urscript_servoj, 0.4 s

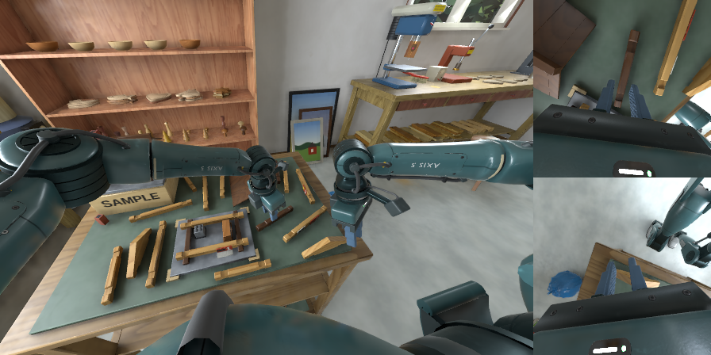R joints 96 66 -102 130 -83 100 -150, 288 -285 111, -27 -19 -94, -56 83 0, 23. L joints 95 -4 -110 77 -82 62 11, 448 -119 60, 7 -16 -99, -93 -37 -1, 27. Torso joints 360. Base. Camera 112 -21 497, 74 -19 -64, -25 -97 0
servoj([1.6698, 1.1478, -1.7859, 2.2610, -1.4564, 1.7454, -2.6248]) # right
rq_move(201) # right
servoj([1.6653, -0.0660, -1.9197, 1.3496, -1.4331, 1.0812, 0.1942]) # left
rq_move(192) # left
set_torso([0.360])
set_base([0.000, 0.000, 0.0000])

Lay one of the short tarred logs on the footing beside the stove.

servoj([1.6536, -0.0738, -1.9263, 1.3414, -1.4415, 1.0714, 0.1977]) # left
set_base([0.000, 0.000, -0.0004])
